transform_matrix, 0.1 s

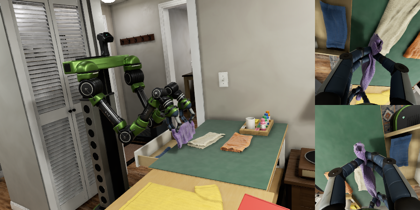R 564 -72 967, 7 -1 -100, -98 18 -7, 0, tips 0 -17 144, 12 -1 145, -12 2 145. L 563 97 968, 7 0 -100, 99 12 6, 3, tips 0 21 144, 12 1 145, -12 0 145. Base. Camera 1272 -1256 1437, -55 81 -22, 83 54 -12
right matrix: -0.184 -0.981 0.067 0.564 -0.983 0.184 -0.009 -0.072 -0.003 -0.068 -0.998 0.967; gripper: 0.000; thumb: 0.000 -0.017 0.144; index: 0.012 -0.001 0.145; middle: -0.012 0.002 0.145
left matrix: -0.124 0.990 0.065 0.563 0.992 0.124 0.001 0.097 -0.007 0.065 -0.998 0.968; gripper: 0.003; thumb: 0.000 0.021 0.144; index: 0.012 0.001 0.145; middle: -0.012 0.000 0.145
base: 0.000 0.000 0.000

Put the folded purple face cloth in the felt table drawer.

right matrix: -0.184 -0.981 0.056 0.532 -0.983 0.184 -0.009 -0.043 -0.001 -0.057 -0.998 0.964; thumb: 0.000 0.001 0.136; index: 0.012 -0.014 0.138; middle: -0.012 -0.012 0.138
left matrix: -0.125 0.991 0.055 0.532 0.992 0.125 0.006 0.126 -0.001 0.055 -0.998 0.966; gripper: 0.000; thumb: 0.000 0.003 0.137; index: 0.012 0.015 0.138; middle: -0.012 0.012 0.138
